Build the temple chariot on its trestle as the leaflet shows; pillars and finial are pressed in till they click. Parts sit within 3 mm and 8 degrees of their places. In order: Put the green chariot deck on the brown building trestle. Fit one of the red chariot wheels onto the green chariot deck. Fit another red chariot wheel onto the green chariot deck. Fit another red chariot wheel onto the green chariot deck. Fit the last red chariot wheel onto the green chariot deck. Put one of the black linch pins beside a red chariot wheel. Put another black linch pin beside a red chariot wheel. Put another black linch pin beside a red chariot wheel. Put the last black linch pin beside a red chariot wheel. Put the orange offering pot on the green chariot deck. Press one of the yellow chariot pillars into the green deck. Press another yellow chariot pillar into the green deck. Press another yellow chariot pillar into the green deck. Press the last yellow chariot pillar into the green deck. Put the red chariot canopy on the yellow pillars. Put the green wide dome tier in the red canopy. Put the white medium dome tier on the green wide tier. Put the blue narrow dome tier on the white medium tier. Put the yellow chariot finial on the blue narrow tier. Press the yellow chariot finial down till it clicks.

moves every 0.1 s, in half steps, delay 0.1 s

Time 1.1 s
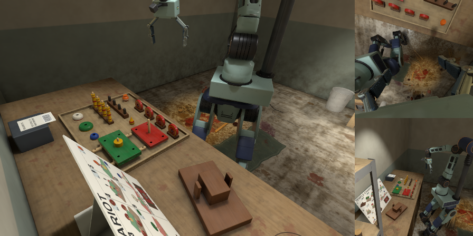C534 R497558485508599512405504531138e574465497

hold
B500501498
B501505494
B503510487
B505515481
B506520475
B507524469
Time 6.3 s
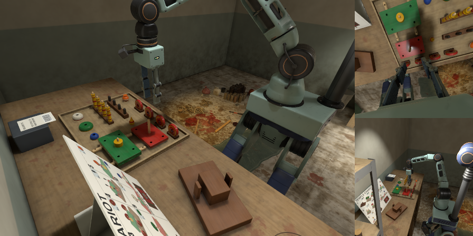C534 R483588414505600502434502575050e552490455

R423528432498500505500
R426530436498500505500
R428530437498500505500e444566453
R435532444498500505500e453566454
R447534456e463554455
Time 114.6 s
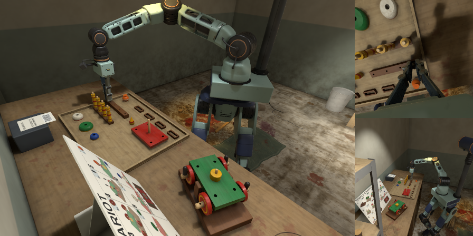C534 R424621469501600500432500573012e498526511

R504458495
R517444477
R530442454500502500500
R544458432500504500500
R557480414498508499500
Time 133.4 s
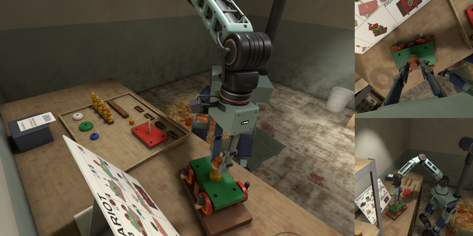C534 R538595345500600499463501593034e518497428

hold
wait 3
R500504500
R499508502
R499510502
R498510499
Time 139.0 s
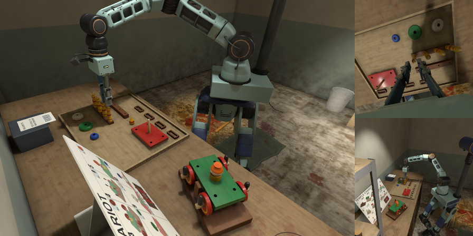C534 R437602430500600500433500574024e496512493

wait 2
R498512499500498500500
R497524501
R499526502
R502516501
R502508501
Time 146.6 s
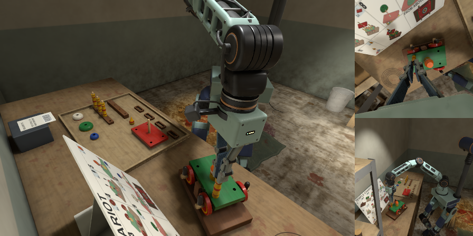C534 R535590330501600500463500593007e521505417

hold
hold
hold
hold
hold
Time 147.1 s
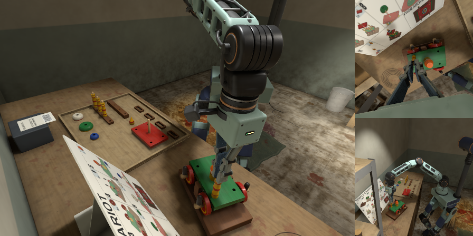C534 R535590330500600501463500593007e521505416

hold
R500500500500500500517
hold
hold
hold
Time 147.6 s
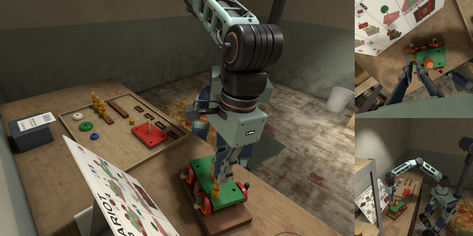C534 R535590330500600500463500593019e521505416

R502498501
R502482501
R496466505
R472464529
R445472559
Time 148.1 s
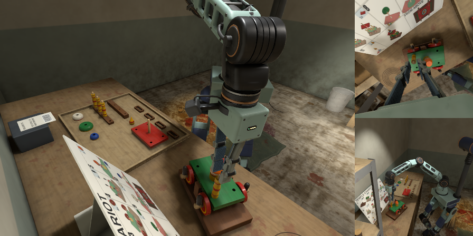C534 R534585331500600500463500593024e521502420

R430488578500494500500
R426502581500488500500
R427512579500488500500
R424512580502492501500
R426512581502494501500
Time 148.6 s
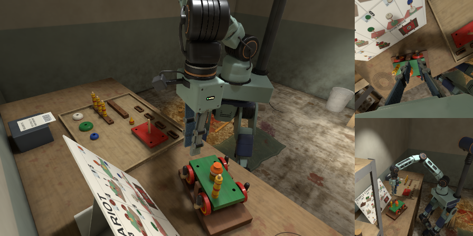C534 R514584351500600500456500590024e511496441

R426512581502492501500
R423514582502492501500
R424514580502492501500
R427512579502492501500
R426512581500494500500
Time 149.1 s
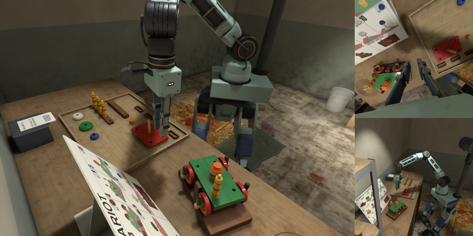C534 R494588372500600500450500587024e505495460

R426512581500494500500
R423514582502492501500
R426514581502492501500
R426514581502494501500
R425512583502494501500
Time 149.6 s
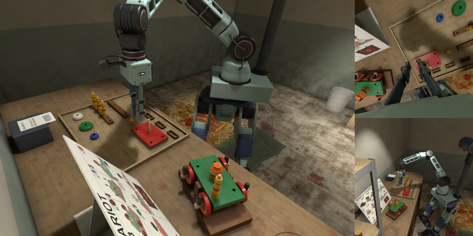C534 R475591391500600500445500583024e503498473

R426512581502492501500
R427512579502492501500
R423512582502494501500
R425512583500494500500
R426512581500492500500
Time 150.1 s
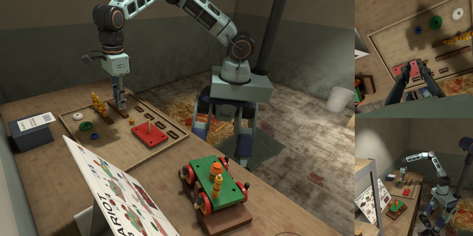C534 R454594413500600500439500579024e500503486

R425514583501492503500
R427514579501494503500
R430516576502494501500
R440522565500494500500
R461526544
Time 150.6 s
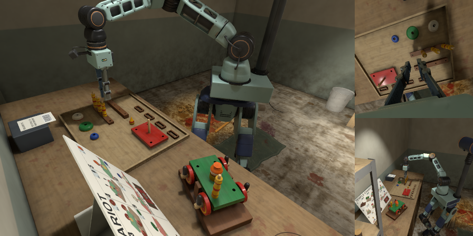C534 R434598434500600500434500575024e497511494

R481524522
R496514505
R500506500
hold
hold
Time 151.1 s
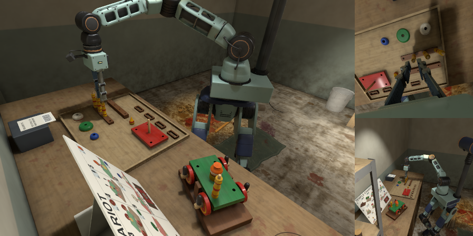C534 R428603440500600500433500574024e496516495

hold
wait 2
R499512497500498500500
R499522497
R498524499
R500518500
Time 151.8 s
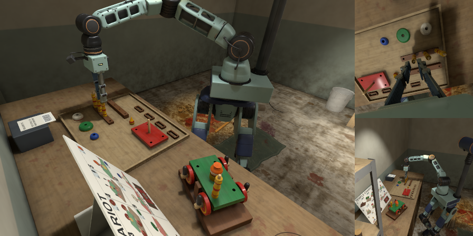C534 R428606439500600500432500573024e495517495

R500510500
hold
hold
R500498500500500500476
hold
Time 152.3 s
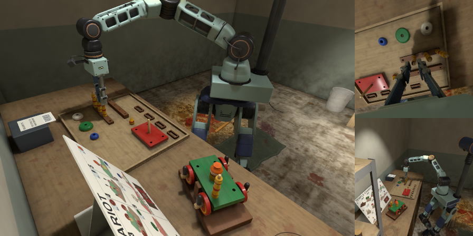C534 R428607439500600500432500573024e495518495

hold
hold
hold
hold
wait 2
R501482498
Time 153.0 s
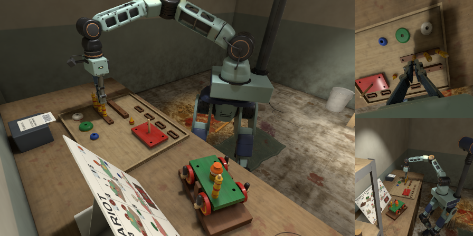C534 R428607439500600500432500573007e495518495

R508464493
R534460469500502500500
R561468442500506500500
R577474427500508500500
R579480426500510500500
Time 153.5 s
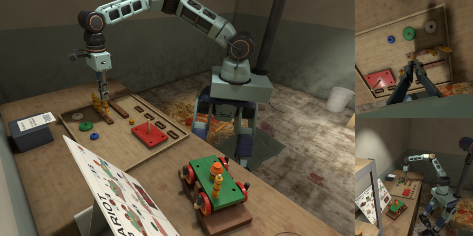C534 R438599431499600500434500575007e498509493

R579482428501510498500
R580482424499508497500
R581482423498508499500
R579482426498508499500
R580482424499508497500
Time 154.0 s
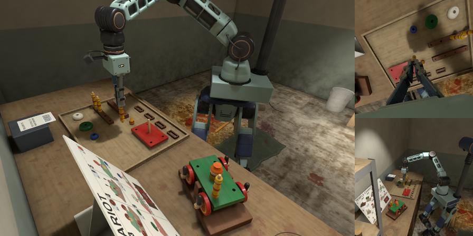C534 R460594412499600500441499581007e503499485

R580482424501508498500
R579484426501510498500
R582482425498510499500
R580482424498508499500e510484454
R582482425498508499500e508488449
